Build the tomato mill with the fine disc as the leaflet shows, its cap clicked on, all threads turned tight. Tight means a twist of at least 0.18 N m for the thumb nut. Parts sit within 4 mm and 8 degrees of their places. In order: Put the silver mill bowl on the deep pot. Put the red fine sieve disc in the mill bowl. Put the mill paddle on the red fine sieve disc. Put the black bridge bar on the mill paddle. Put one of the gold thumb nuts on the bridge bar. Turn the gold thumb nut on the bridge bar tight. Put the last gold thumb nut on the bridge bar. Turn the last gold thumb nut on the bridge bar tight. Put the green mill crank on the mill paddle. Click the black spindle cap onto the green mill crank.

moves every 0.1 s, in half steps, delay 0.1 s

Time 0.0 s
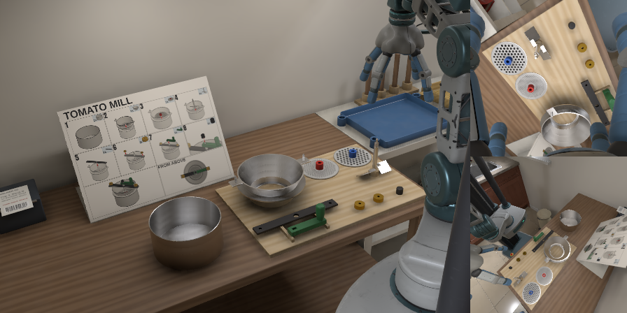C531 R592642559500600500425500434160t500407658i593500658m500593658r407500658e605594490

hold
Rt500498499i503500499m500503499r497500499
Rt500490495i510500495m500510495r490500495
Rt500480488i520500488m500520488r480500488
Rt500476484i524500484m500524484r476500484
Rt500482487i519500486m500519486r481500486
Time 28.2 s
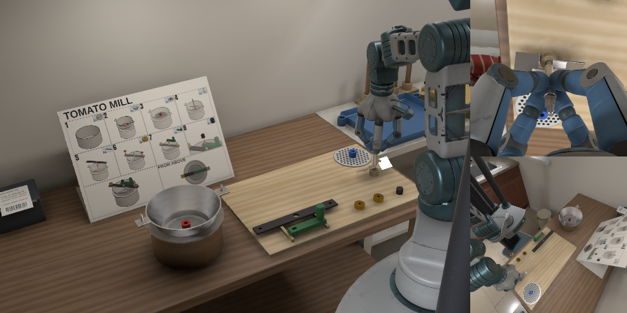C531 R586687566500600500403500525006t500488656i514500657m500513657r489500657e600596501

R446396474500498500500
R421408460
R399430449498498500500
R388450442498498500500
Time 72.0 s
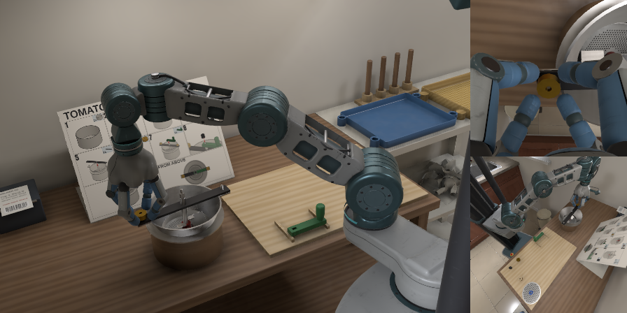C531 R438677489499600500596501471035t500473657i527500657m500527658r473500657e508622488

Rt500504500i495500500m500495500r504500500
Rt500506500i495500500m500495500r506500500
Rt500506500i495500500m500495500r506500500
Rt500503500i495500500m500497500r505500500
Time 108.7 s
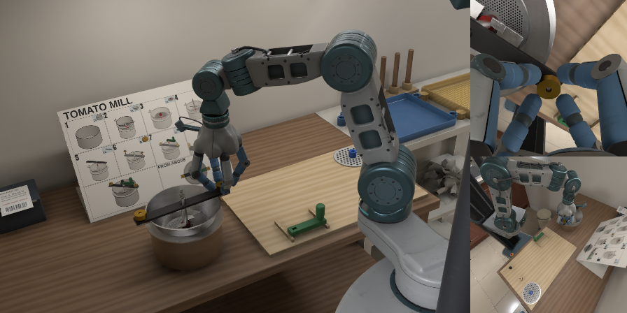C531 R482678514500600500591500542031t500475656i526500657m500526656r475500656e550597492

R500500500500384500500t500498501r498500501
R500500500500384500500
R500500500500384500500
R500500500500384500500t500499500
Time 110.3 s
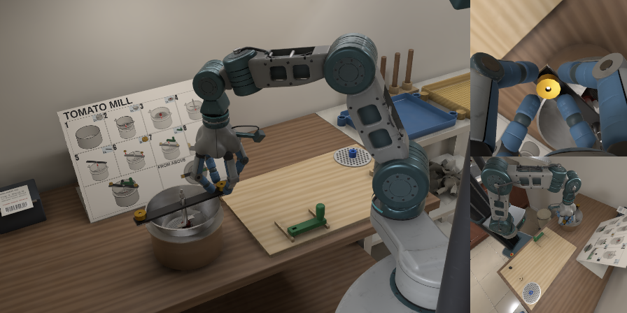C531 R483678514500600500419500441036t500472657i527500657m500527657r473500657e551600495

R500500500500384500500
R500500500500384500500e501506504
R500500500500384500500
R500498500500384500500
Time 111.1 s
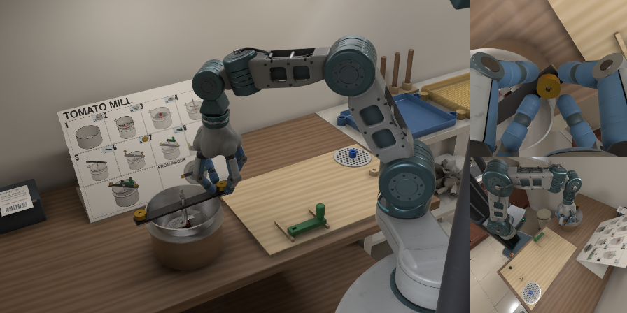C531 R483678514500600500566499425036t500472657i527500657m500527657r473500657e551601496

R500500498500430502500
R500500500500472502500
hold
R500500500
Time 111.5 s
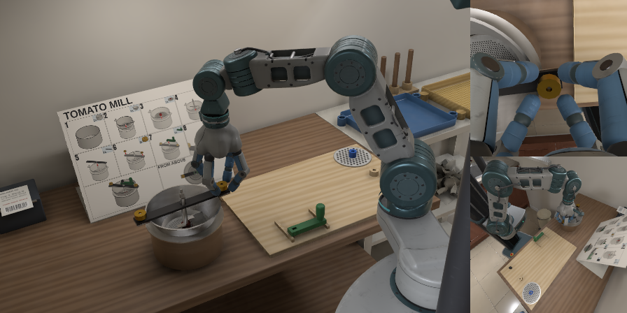C531 R483678514500600500591500459036t500472657i527500657m500527657r473500657e551601496

hold
Rt500504500i496500500m500496500r504500500
hold
Rt500504500i496500500m500496500r504500500
Rt500504500i496500500m500496500r504500500
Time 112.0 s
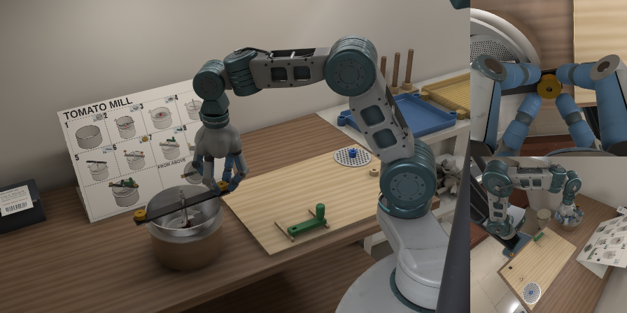C531 R483678514500600500591500459030t500475657i524500657m500524657r476500657e552601496

Rt500504500i496500500m500496500r504500500
Rt500504500i496500500m500496500r504500500
Rt500504500i501500500m500498500r504500500
Rt500503499i495500498m500495498r504500498
R500500500t500509495i485500492m500485492r514500492
Rt500512493i479500489m500480489r518500489
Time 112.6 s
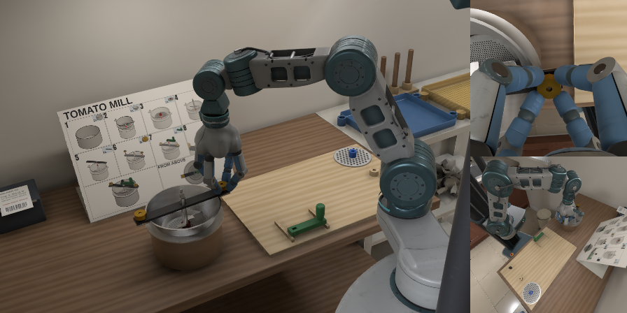C531 R483678514500600500591500458022t500480658i522500657m500521658r480500658e552601496

R500500500500526500500i481500490m500481490r518500491
R500498500500570500500i482500491m500482491e502504502
R500498500500602500500t500510495r517500492
R500498500500614500500t500512494i479500489m500480489r519500489
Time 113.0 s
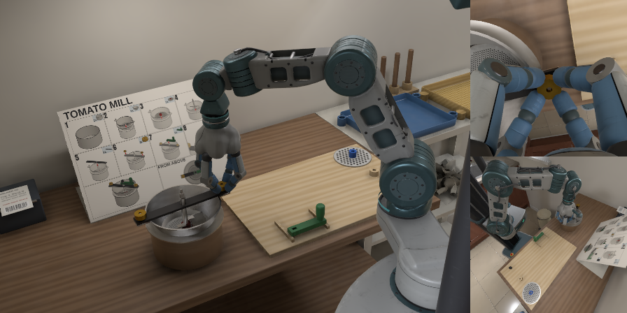C531 R483678514500600500580500439019t500481656i520500657m500520657r481500656e552601496

R500498500500616500500t500514493i477500487m500477487r522500487
R500498500500616500500t500515492i475500486m500475486r524500486
R500498500500618500500
R500498500500618498500
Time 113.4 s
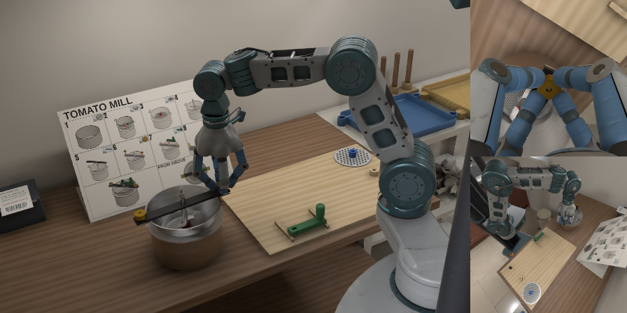C531 R483678514500600500510500400019t500481656i520500657m500519657r481500656e552601496

R500498500500616498500
R500498500500616500500
R500498500500616500500e502502500
R500498500500616500500
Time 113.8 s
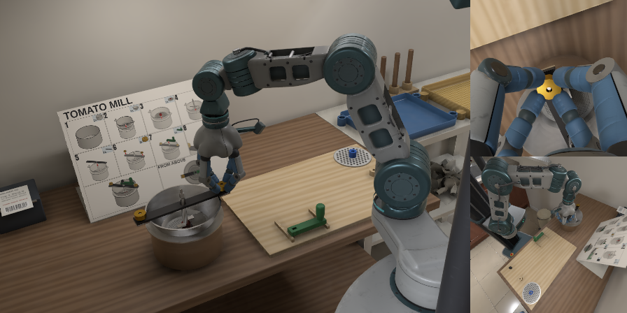C531 R483678514500600500432500427019t500481656i520500657m500519657r482500656e551600495

R500498500500616500500
R500498500500616500500
R500500500500616500500
R500498500500618500500
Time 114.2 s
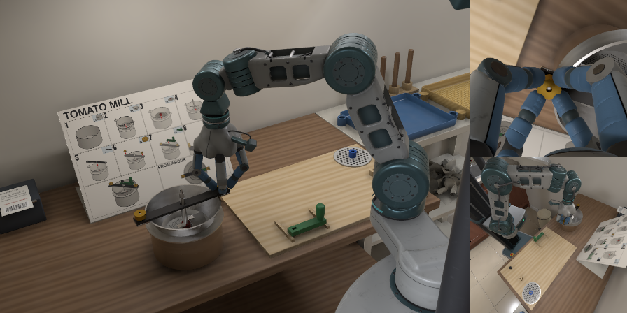C531 R483678514500600500400500501019t500481656i520500657m500519657r482500656e551600495

R500498498500618500500
R500498500500616500500
R500498500500616500500e500500502
R500498500500616500500
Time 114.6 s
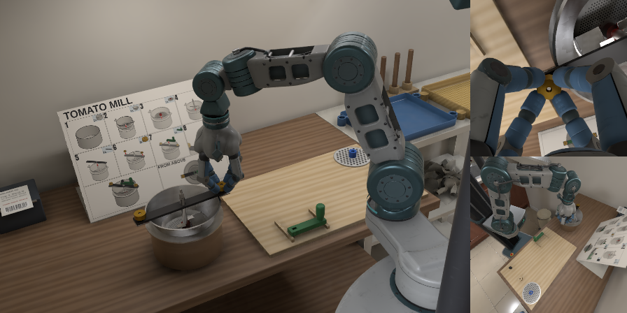C531 R483678514500600500434500575019t500481656i520500657m500519657r482500656e550598494

R500498500500616500500
R500500500500616500500
R500498500500616502500
R500498500500616502500
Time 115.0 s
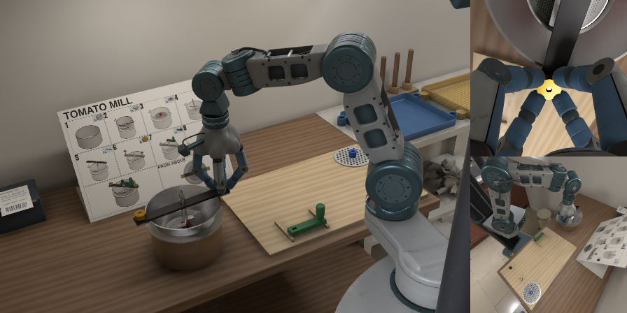C531 R483678514501600500512500599019t500481656i519500656m500519657r481500656e550598494

R500498500500616500500
R500498500500616500500
R500498500500618500500
R500498500500618500500e498500498
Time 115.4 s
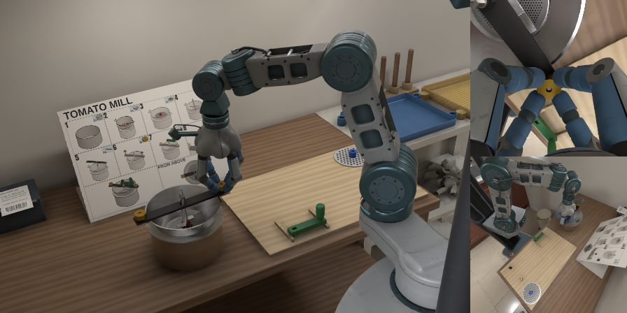C531 R483678514500600500581500558019t500481656i519500657m500519657r481500656e550597492

R500498500500592500500
R500496498500546500500
hold
R500498500t500513493i478500488m501478487r521500488
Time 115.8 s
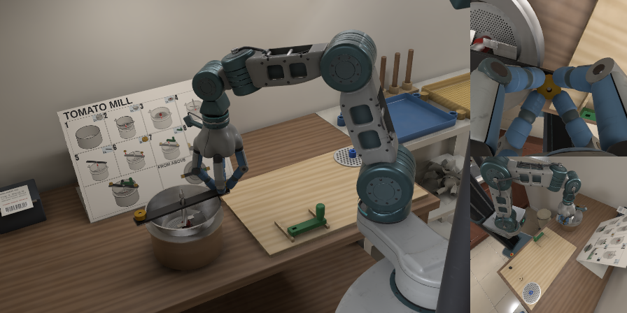C531 R483678514500600500600500499019t500481656i520500657m500519657r481500656e549597492

Rt500510495i483500491m501482491r517500491
Rt500507497i487500494m501487494r513500494
Rt500503499i495500498m500495498r504500498
Rt500499500i501500500m500501500r499500500
R500498500500496500500t500497500i503500500m500503500r497500500
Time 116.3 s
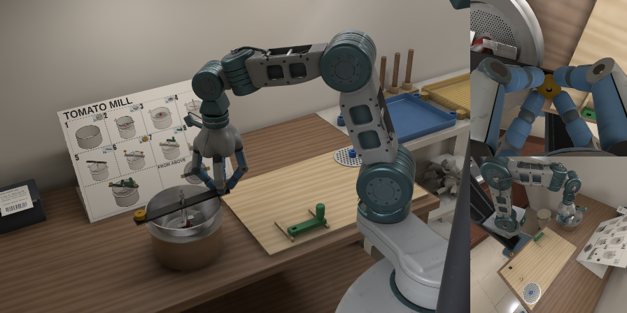C531 R482678514500600500600500499021t500480657i521500657m500520657r480500657e549597492

R500498498500486500500t500496499i504500499m500504499r496500499
R500500498500450500500
R502500500500414500500t500497500i502500500m500503500r497500500
R502500500500394500500t500498501i502500501r497500501
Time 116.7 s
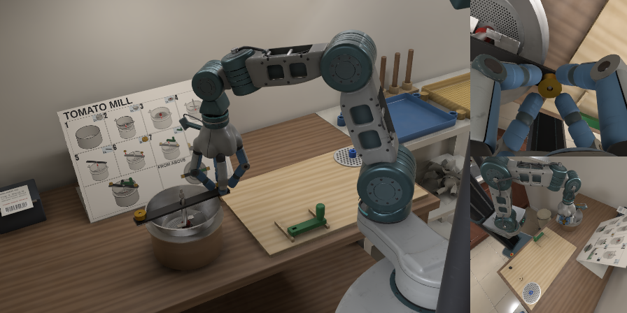C531 R482678514500600500597500523029t500476656i524500656m500524656r477500656e549597492

R500500502500390500500t500498501i502500501m500502501r497500501
R500500500500390500500t500498501
R500500500500390500500
R500500500500390500500i501500500m500501500
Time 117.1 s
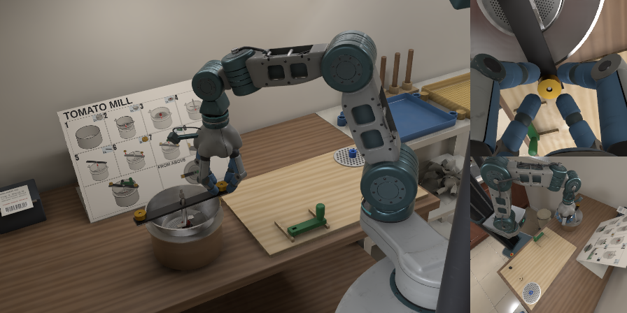C531 R483678514500600500552500585033t500474657i526500657m500526657r474500657e550597493

R500500500500388500500
R500500500500388500500
R500500500500390500500
R500500500500390500500e502508509
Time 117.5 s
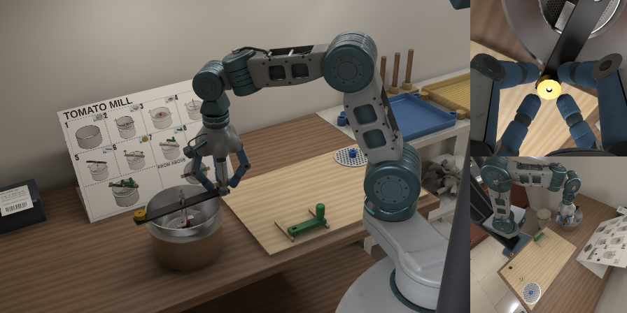C531 R483678514500600500475500597034t500473657i527500657m500527657r474500657e550598493

R500500500500390500500
R502500500500390500500
R500500500500390498500
R498500500500390498500
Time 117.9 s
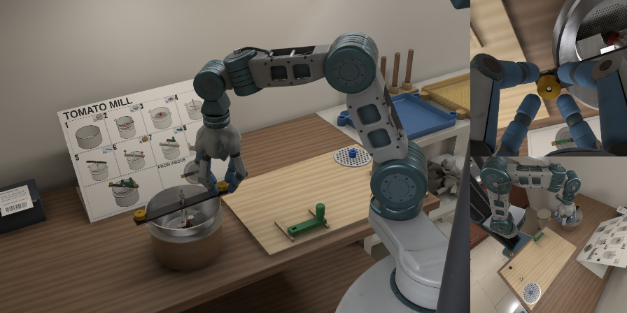C531 R483678514500600500413499550034t500473657i527500657m500527657r474500657e551599494

R500500500500390500500
R502500500500388500500
R500500500500396500500
R500500500500434500500
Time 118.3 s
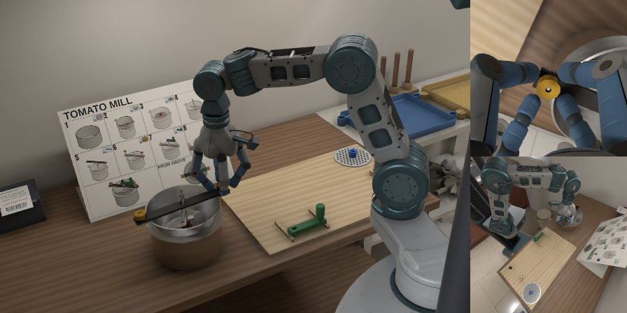C531 R483678514500600500404500473034t500473657i527500657m500527657r474500657e551599495

R500498500500474500500
hold
hold
hold
Rt500505500i496500500m500495500r504500500
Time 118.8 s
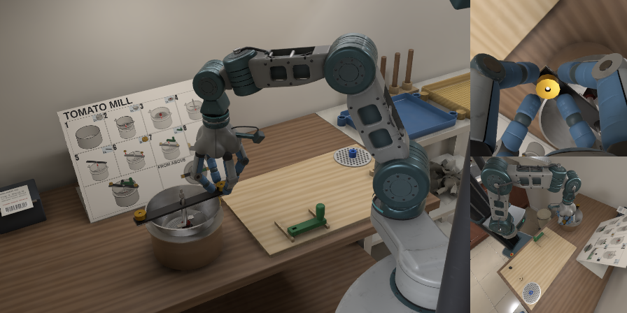C531 R483678514500600500411500454034t500473657i527500657m500527657r474500657e551600495

hold
Rt500505500i496500500r504500500
Rt500505500i496500500m500495500r504500500
Rt500500499i496500500m500495500r504500500
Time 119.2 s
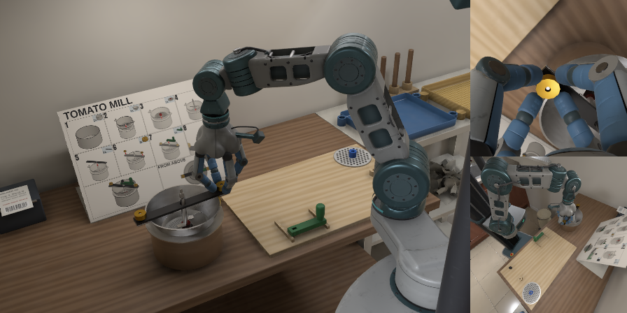C531 R483678514500600500411500455025t500478658i523500657m500522657r477500657e551600495

Rt500499500i496500500m500501500r499500500
Rt500504498i496500498m500495498r505500498
Rt500512496i487500494m500485493r515500493
Rt500515493i482500490m500479489r521500489
Rr520500490
R500500500500526500500t500513494m500481490
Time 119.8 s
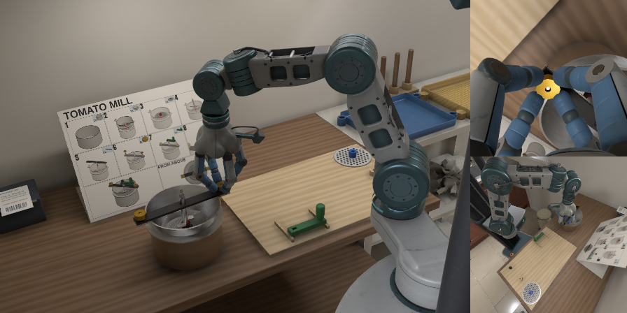C531 R483678514500600500411500455021t500480657i520500657m500520657r479500657e551600495

R500500500500570500500
R500500500500602500500i482500490m500480489r520500489e500502502
R500500500500614500500t500515493i480500489m500477488r523500488
R500500500500616500500t500517491i477500487m500475486r525500486
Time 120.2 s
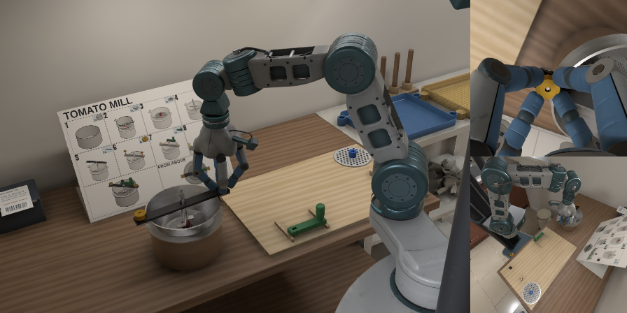C531 R483678514500600500400500495021t500480657i519500657m500520657r479500657e551599495

R500500500500618500500t500518491i476500486m500474485r526500485
R500500500500616500500
R500500500500616500500
R500500500500602500500
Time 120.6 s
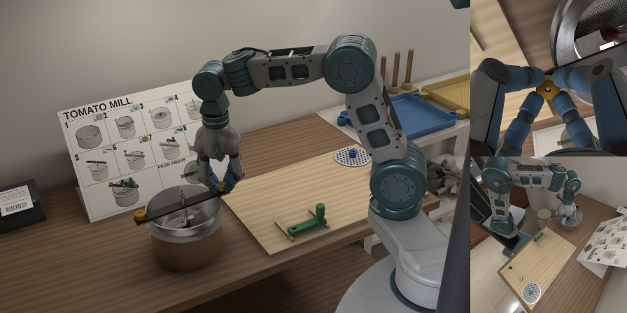C531 R482678514500600501429500571020t500481657i519500656m500520657r479500657e550599494

R502500500500576502500
R502498500500556502500
R500498500500548500500t500515493i480500489m499477487r523500487
R500500500500548500500t500512495i484500492m499481490r519500491
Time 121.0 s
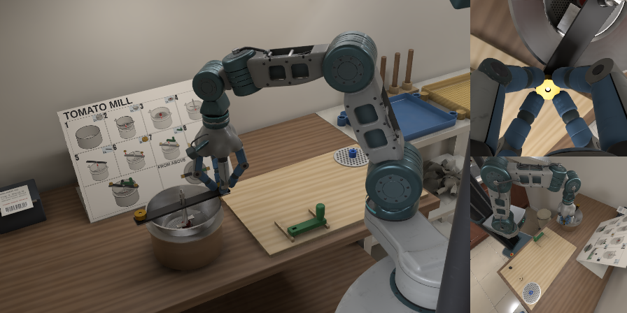C531 R483678514500600500481500598020t500481657i519500656m500520657r479500657e550598494

R500500500500548500500m499481490r519500490
R500498500500548500500m499481490
R500500500500548500500t500512494m499481490
R500500500500548500500t500514493i481500490m499478488r522500489
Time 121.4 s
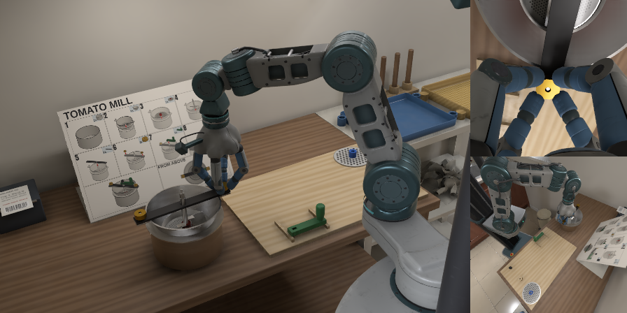C531 R483678514500600500516500599021t500480657i519500657m500520657r479500657e550598493

R500498500500550500500t500516492i479500488m499476486r524500487e503502505
R500500500500550500500t500517491i476500486m499473484r526500485
R500498502500548502500m499473484
R500498502500548500500m499474485
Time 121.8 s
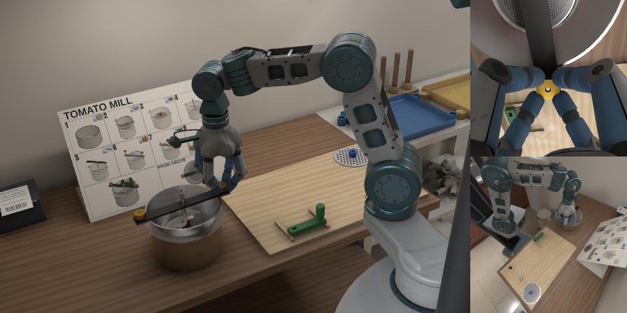C531 R483678514500600500549500587020t500481657i519500656m500519657r480500657e550598494

R500498502500550500500m499474485
R500498500500544500500
R500498500502530500500i478500487m499474485
R500498502502520500500m499474485
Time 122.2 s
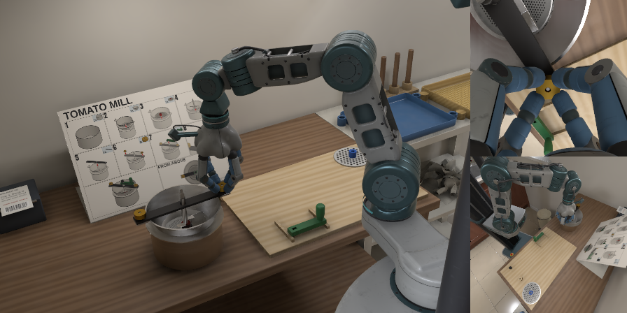C531 R483678514500600500574500567019t500481657i518500656m500519657r480500657e550597493

R498498502500518500500m499475485
R498500502500518502500m498475485
R500500502500518502500m498475485
R500498502500518500500m498474485
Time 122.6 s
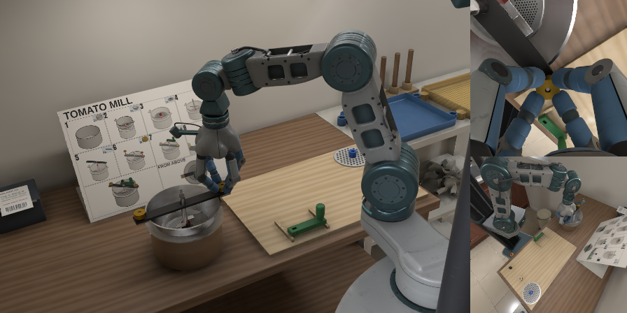C531 R483678514500600500582500557019t500481657i518500656m500519657r480500657e550597493

R498498502500518500500m498475485
R500500500500496500500m498475485
Rm498474485
Rm498474485r526500485
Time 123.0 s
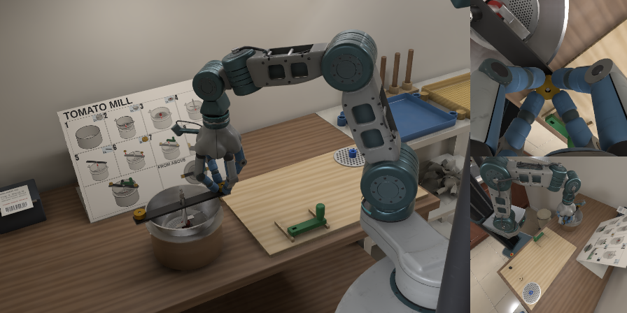C531 R483678514500600500586500552019t500481657i518500656m500519657r480500657e550597493

R500500502m498474485
Rm498474485
Rt500510496i486500493m499484492r516500492
Rt500502499i498500499m500497499r503500499
Rt500498500i502500500m500502500r498500500
Rt500496500i504500500m500504500r497500500
Rt500492500i508500500m500508500r493500500
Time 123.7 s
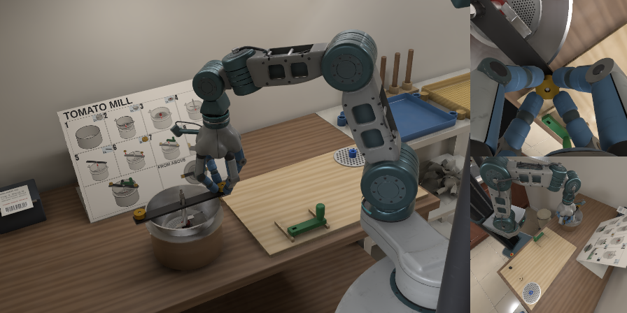C531 R483678514500600500584500554023t500479657i520500656m500521657r477500657e550597493

Rt500485500i515500501m500515500r485500500
Rt500488500m500512500r487500500
Rr493500500
Rr499500500
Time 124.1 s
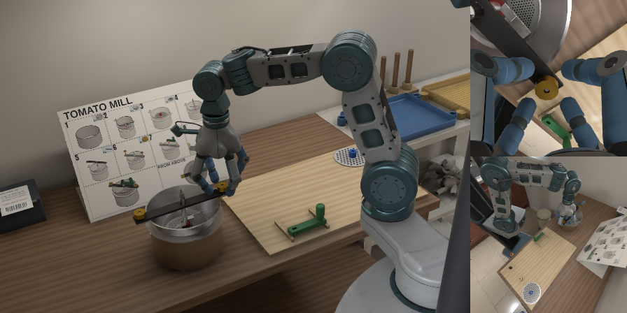C531 R483678514500600500585500553050t500465657i533500657m500534657r464500657e550597493

hold
Ri501500500
hold
R502492498500498500500
R509474498500496500500
R530466496500488500500
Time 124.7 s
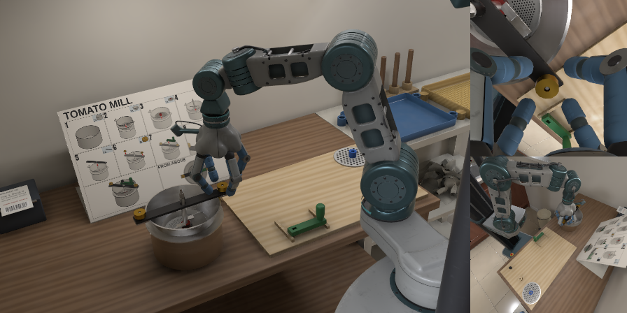C531 R483677514500600500584500554052t500464657i535500657m500536657r464500657e550597493

R568476490500474500500
R601496488500460500500
R622512486500452500500
R626526485500450500500
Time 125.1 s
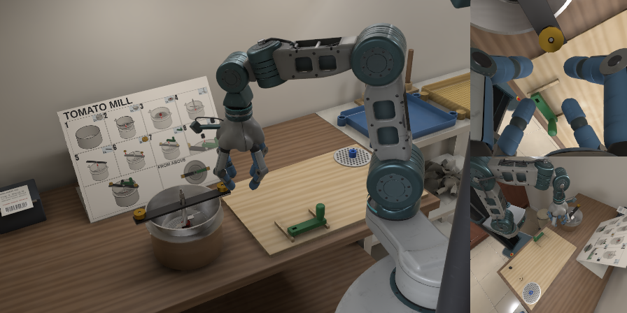C531 R498674512500600500571500571052t500464657i535500657m500536657r465500657e563594491

R625534483500450498500
R616542483498454498500
R599552487498460498500
R574556492498470500500
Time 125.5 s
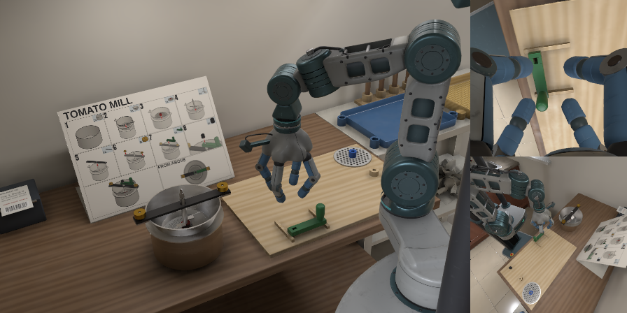C531 R524681509500600501542500591052t500464657i535500657m500536657r465500657e586593487

R542550495498484500500
R517538498500494498500
R504520499500498498500
hold
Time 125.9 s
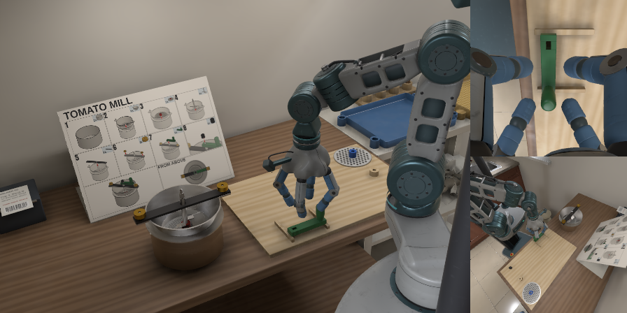C531 R532691508500600500532500595052t500464657i535500657m500536657r465500657e592593486

hold
hold
R498520500
R498542500
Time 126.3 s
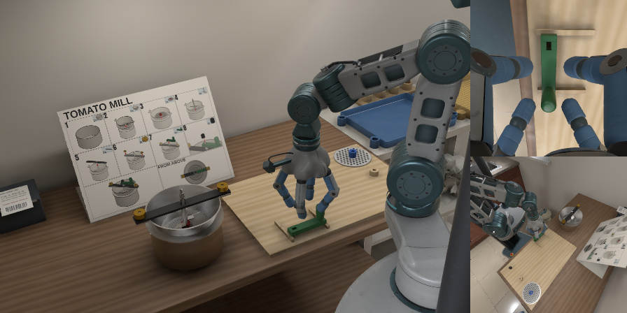C531 R531691508500600500532500595052t500464657i535500657m500536657r465500657e592593486

R498554502e469500520
R500556502e471502522
R502552500
R500542500
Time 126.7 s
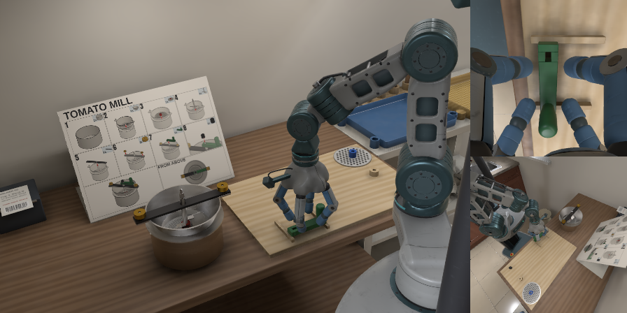C531 R532703508501600500532500595052t500464657i535500657m500536657r465500657e586593489

R498524500
R502508500
hold
hold
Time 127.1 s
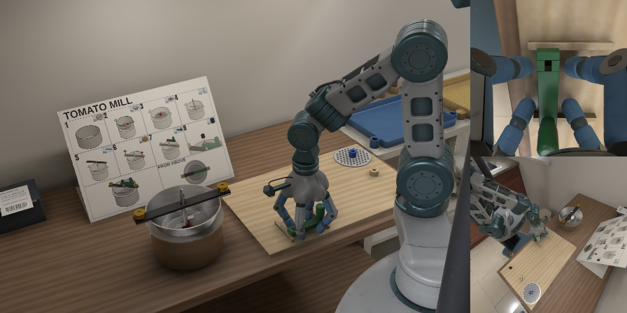C531 R531707508500600500532500595052t500464657i535500657m500536657r465500657e582593491

hold
Rt500511500i488500500m500489500r512500500
hold
Rt500511500i488500500m500488500r512500500
Rt500501499i497500498m500497498r503500498
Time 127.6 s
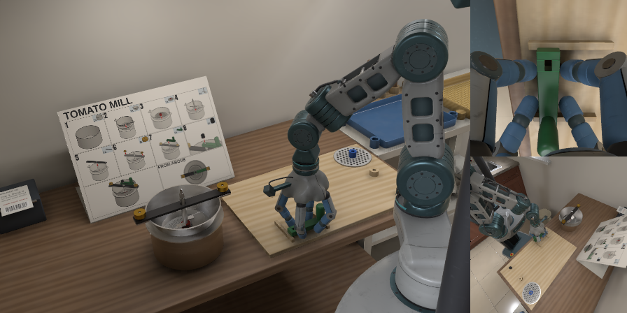C531 R531707508500600500532500595037t500472657i528500658m500528657r472500658e582593491

Rt500506496i489500494m500490494r511500494
Rt500511494i481500490m500481490r519500490
R500488500t500513494i479500489m500480490r521500489
R498466500t500511495i480500490r520500490
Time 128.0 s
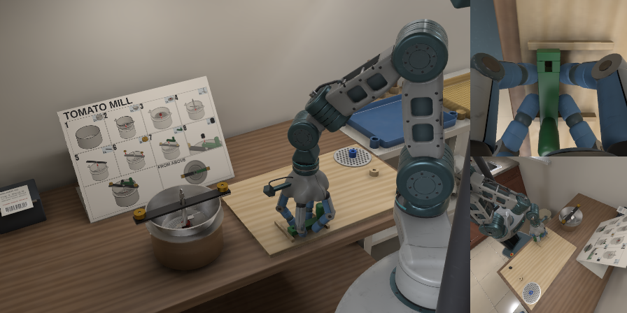C531 R532707508500600500532500595032t500475656i525500656m500526656r475500656e582593491

R492440500
R480416500
R459404499
R435404498
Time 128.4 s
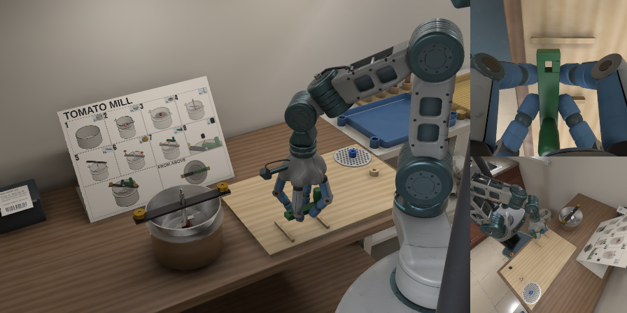C531 R529693508500600500532500595031t500475656i525500656m500525656r475500656e588593489

R412414499
R396428499
R387440500
R382450498
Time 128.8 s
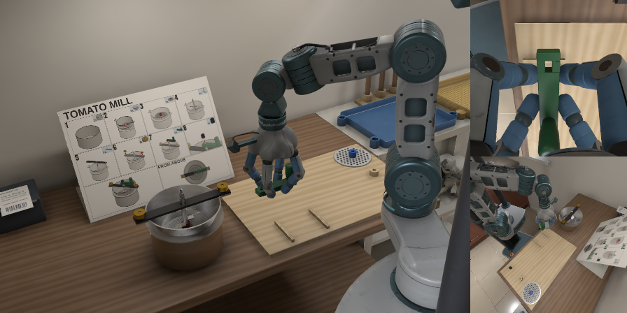C531 R510676508500600500532500595031t500475656i525500656m500525656r475500656e580593489

R378458497e394518515
R376464497e389522512
R384472499
R392482499
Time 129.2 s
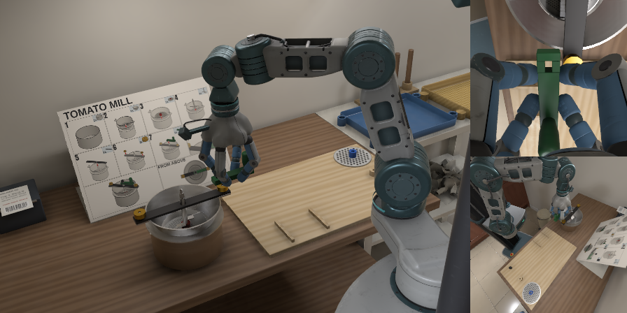C531 R486667507501600500532500595031t500475656i525500656m500525656r475500656e558596492

R415498497
R447512499
R475518501
R492510500
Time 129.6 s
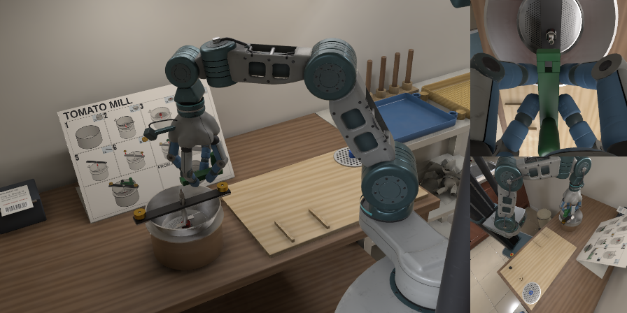C531 R470667507501600500532500595031t500475656i525500656m500525656r475500656e541601492

R498502500
hold
R500500500
hold
R496502499
R491502496500500498500
